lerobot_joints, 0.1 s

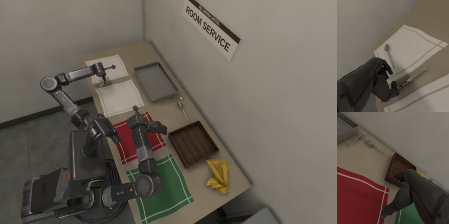R joints 148 14 -84 100 -91 96 -93, 503 36 938, 0 0 -100, 100 0 0, 96, tips 15 -12 123, 21 106 124, 4 106 125, -13 107 122, -28 104 102. L joints 77 132 -51 112 78 -86 85, 263 664 846, 0 1 -100, 8 -100 -1, 11, tips 17 -29 107, 18 -65 108, 7 -44 74, -10 -40 66, -21 -39 59. Torso joints 58. Base. Camera 354 -429 1875, 24 51 -82, 94 -32 8
{"right_j1.pos": 147.7, "right_j2.pos": 13.5, "right_j3.pos": -83.8, "right_j4.pos": 100.2, "right_j5.pos": -91.2, "right_j6.pos": 96.0, "right_j7.pos": -93.5, "right_grip.pos": 100, "right_thumb_x.pos": 14.9, "right_thumb_y.pos": -12.0, "right_thumb_z.pos": 123.1, "right_index_x.pos": 21.1, "right_index_y.pos": 105.6, "right_index_z.pos": 124.2, "right_middle_x.pos": 3.9, "right_middle_y.pos": 106.3, "right_middle_z.pos": 125.3, "right_ring_x.pos": -12.6, "right_ring_y.pos": 106.7, "right_ring_z.pos": 121.6, "right_little_x.pos": -28.2, "right_little_y.pos": 104.3, "right_little_z.pos": 102.2, "left_j1.pos": 77.1, "left_j2.pos": 131.5, "left_j3.pos": -51.1, "left_j4.pos": 112.2, "left_j5.pos": 77.7, "left_j6.pos": -85.9, "left_j7.pos": 84.6, "left_grip.pos": 11, "left_thumb_x.pos": 17.2, "left_thumb_y.pos": -28.5, "left_thumb_z.pos": 106.6, "left_index_x.pos": 17.6, "left_index_y.pos": -65.2, "left_index_z.pos": 107.6, "left_middle_x.pos": 6.6, "left_middle_y.pos": -43.7, "left_middle_z.pos": 73.9, "left_ring_x.pos": -9.9, "left_ring_y.pos": -40.2, "left_ring_z.pos": 66.1, "left_little_x.pos": -21.2, "left_little_y.pos": -39.2, "left_little_z.pos": 59.3, "t1.pos": 58.2, "forward.pos": 0.0, "left.pos": 0.0, "turn_left.pos": 0.0}

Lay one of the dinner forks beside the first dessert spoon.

{"right_j1.pos": 147.7, "right_j2.pos": 13.5, "right_j3.pos": -83.8, "right_j4.pos": 100.2, "right_j5.pos": -91.2, "right_j6.pos": 96.0, "right_j7.pos": -93.4, "right_grip.pos": 100, "right_thumb_x.pos": 14.9, "right_thumb_y.pos": -12.0, "right_thumb_z.pos": 123.1, "right_index_x.pos": 21.1, "right_index_y.pos": 105.6, "right_index_z.pos": 124.2, "right_middle_x.pos": 3.9, "right_middle_y.pos": 106.3, "right_middle_z.pos": 125.3, "right_ring_x.pos": -12.6, "right_ring_y.pos": 106.7, "right_ring_z.pos": 121.6, "right_little_x.pos": -28.2, "right_little_y.pos": 104.3, "right_little_z.pos": 102.2, "left_j1.pos": 75.7, "left_j2.pos": 131.0, "left_j3.pos": -50.4, "left_j4.pos": 114.3, "left_j5.pos": 78.1, "left_j6.pos": -88.5, "left_j7.pos": 90.1, "left_grip.pos": 12, "left_thumb_x.pos": 17.1, "left_thumb_y.pos": -28.5, "left_thumb_z.pos": 106.6, "left_index_x.pos": 17.6, "left_index_y.pos": -64.5, "left_index_z.pos": 107.5, "left_middle_x.pos": 6.6, "left_middle_y.pos": -44.0, "left_middle_z.pos": 73.6, "left_ring_x.pos": -10.0, "left_ring_y.pos": -40.3, "left_ring_z.pos": 66.1, "left_little_x.pos": -21.0, "left_little_y.pos": -39.1, "left_little_z.pos": 59.3, "t1.pos": 58.2, "forward.pos": 0.0, "left.pos": 0.0, "turn_left.pos": 0.0}
